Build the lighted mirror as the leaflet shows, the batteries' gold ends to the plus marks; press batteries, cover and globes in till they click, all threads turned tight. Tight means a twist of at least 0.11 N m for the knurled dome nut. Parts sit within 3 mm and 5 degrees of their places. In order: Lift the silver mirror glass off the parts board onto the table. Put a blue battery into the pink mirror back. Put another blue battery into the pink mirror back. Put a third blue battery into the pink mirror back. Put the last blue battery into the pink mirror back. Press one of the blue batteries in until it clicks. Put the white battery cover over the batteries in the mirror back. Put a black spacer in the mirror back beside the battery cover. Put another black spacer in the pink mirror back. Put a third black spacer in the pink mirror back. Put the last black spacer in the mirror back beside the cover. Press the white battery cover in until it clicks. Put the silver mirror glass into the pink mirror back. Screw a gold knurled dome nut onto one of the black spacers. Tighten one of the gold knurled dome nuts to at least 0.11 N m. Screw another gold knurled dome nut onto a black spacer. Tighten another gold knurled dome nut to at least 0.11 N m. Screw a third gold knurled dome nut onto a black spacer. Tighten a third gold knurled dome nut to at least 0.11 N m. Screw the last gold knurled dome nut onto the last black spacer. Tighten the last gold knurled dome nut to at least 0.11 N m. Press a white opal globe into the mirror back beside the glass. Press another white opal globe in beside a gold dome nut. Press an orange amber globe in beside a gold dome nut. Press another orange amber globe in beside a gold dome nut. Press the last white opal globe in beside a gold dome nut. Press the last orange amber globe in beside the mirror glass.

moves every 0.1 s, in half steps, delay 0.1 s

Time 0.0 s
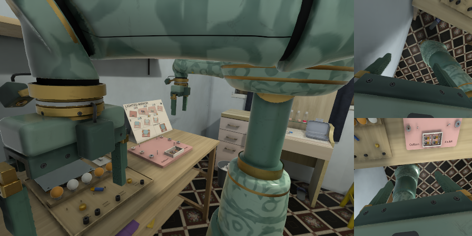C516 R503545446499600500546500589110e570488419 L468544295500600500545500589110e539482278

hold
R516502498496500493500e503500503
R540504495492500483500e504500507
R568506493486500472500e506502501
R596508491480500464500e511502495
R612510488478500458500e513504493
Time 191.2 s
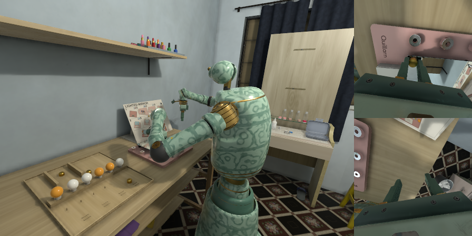C516 R515591583500600500500500600062e577555613 L474613478499600499428500569022e484581410

hold
L500498498500476500510
L500498498500450500508
L502500500500420500500e492484493
L502500500500400500500
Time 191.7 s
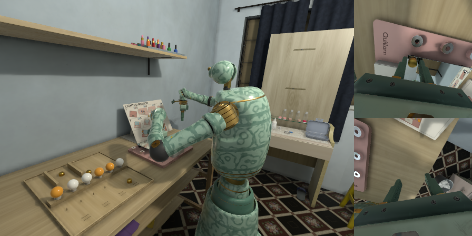C516 R515591583500600500500500600062e577555613 L474613478499600500416499554030e484579409

L502498500500390500500
L502498500500388502500
L502500500500388502500e492476492
L500500500502386500500
L500498500502386500500
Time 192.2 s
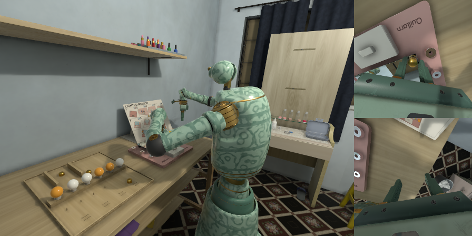C516 R515591583500600500500500600062e577555613 L474613478499600500409499458030e481572408

L500498500500386500500
L502498500500388500500
L502498500500386500500e493478497
L502498500500386500500
L502500500500386500500
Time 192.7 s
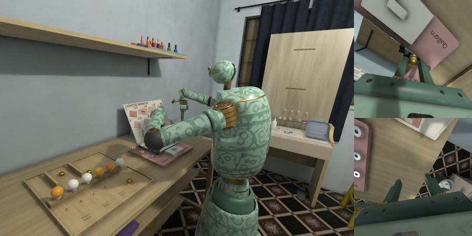C516 R515591583500600500500500600062e577555613 L474613478499600500491500400030e479565406

L500500500500388500500
L500498500500388500500
L500498500500386500500
L502498500500386500500e496482499
L502498500500386500500
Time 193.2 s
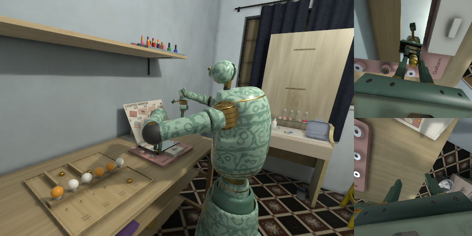C516 R515591583500600500500500600062e577555613 L474613478499600500582501442030e477559406

L502498500500388500500
L500498500500386500500
L500498500500388500500
L500498500500388500500
L502498500500388500500
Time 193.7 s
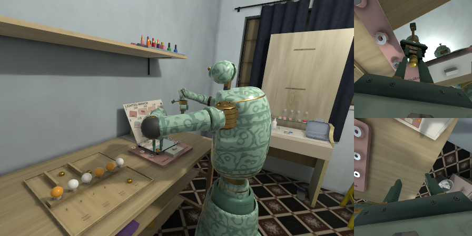C516 R515591583500600500500500600062e577555613 L474613478499600500591501541030e476553406

L502500500500386500500
L502500500500386500500
L502498500500388500500e498484500
L502498500500390500493
L500498500500408500500
